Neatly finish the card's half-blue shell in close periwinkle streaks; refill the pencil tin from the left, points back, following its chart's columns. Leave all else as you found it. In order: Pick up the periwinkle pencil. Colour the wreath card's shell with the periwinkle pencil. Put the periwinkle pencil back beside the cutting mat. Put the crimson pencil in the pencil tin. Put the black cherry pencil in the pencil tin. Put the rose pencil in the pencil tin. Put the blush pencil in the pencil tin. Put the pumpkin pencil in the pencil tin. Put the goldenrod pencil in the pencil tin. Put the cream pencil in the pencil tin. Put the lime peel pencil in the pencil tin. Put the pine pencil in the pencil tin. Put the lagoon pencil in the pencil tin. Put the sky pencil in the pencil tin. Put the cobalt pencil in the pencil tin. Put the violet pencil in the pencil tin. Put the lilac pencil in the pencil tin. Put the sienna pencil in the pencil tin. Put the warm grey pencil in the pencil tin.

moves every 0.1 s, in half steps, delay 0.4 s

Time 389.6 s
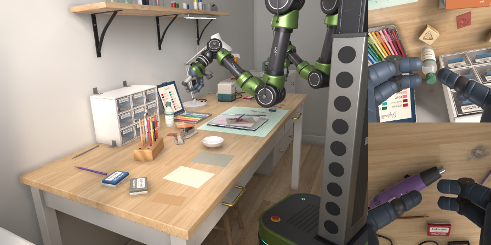C516 R657580721500600500449500414018t500482630i512517631m488516631e676565635 L503565597464592516432486429017t500518629i512483631m488484631e590566555

hold
B500501499
B496506493
B488516481
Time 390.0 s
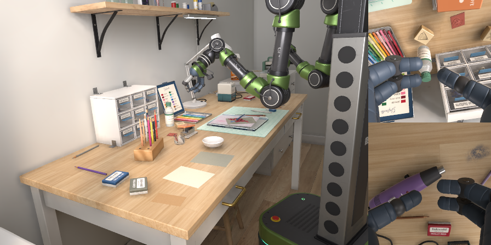C516 R657580721500600500449500414018t500482630i512517631m488516631e676565635 L503565594462591518431486429017t500518629i512483631m488484631e592566553

B480529466
B473540454
B468548446
B465552442
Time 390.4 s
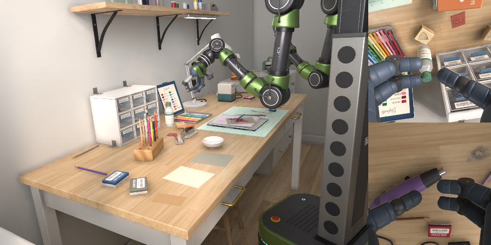C516 R660581718500600499447499415018t500482630i512517631m488516631e677565631 L503565596462591518430485430017t500518629i512483631m488484631e591566551

B466552441
B468549443
B472544449
B477535459
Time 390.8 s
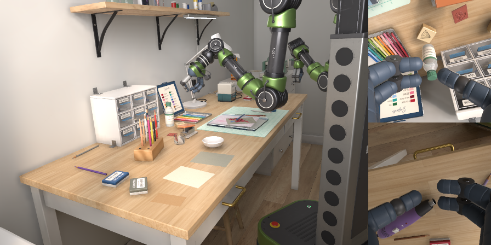C516 R675580693500600500435500424018t500482630i512517631m488516631e679565605 L501565594466591524420486441017t500518629i512483631m488484631e582566539

B483524471
B491512485
hold
hold
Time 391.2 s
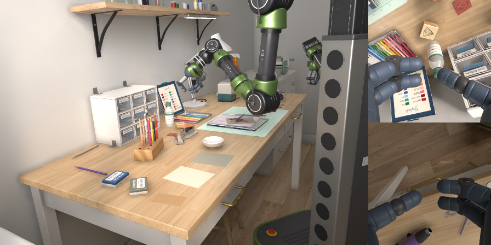C516 R685580667500600500425500434018t500482630i512517631m488516631e677565580 L499565596470591529412486454017t500518629i512483631m488484631e571566529

hold
hold
hold
hold
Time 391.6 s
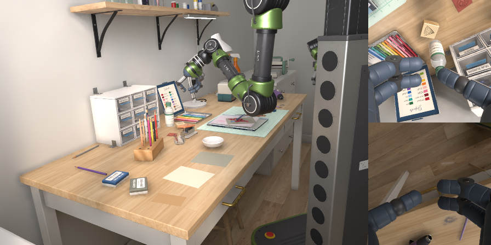C516 R687580663500600500423500436018t500482630i512517631m488516631e676565576 L500565597471591530411485457017t500518629i512483631m488484631e569566528

hold
hold
hold
L501498499
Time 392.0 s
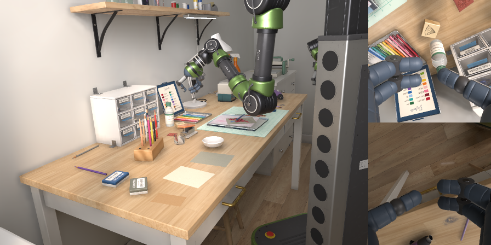C516 R687580663500600500423500436018t500482630i512517631m488516631e676565576 L499565596471591530411486456017t500518629i512483631m488484631e569566528

hold
hold
hold
R501506499e500506500 L501506499e499506501
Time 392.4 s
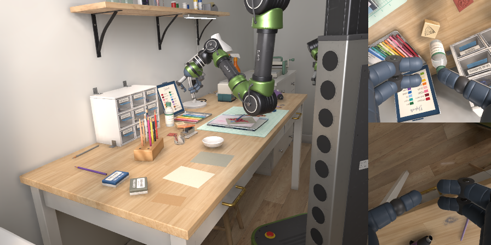C516 R687580663500600500423500436018t500482630i512517631m488516631e676565576 L500565597471591530411485456017t500518629i512483631m488484631e569566528

R501520499e499520501 L501520499e499522501
R500540497e500538500 L500540497e500538500
R499554499e500550497 L500556497e501550499
R499562499e500554497 L499564499e502554496
R500560500e500554497 L500562500e503554497
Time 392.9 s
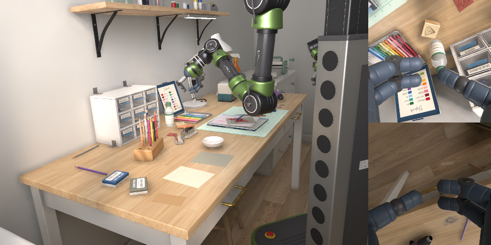C516 R687581663500600500423500436018t500482630i512517631m488516631e676566576 L500566597471591530411486456017t500518629i512483631m488484631e569567528

R501550499e500554503 L501550499e499554501
R501532499e500544506 L501530499e496546507
hold
hold
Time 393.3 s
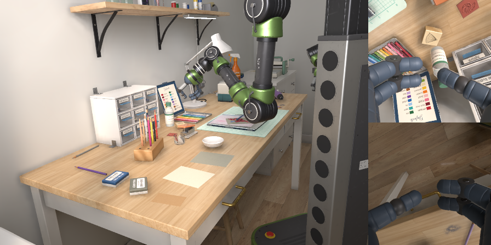C516 R687591663500600500423500436018t500482630i512517631m488516631e676575575 L500576597471591530411486456017t500518629i512483631m488484631e569576527

L500500497
hold
hold
hold
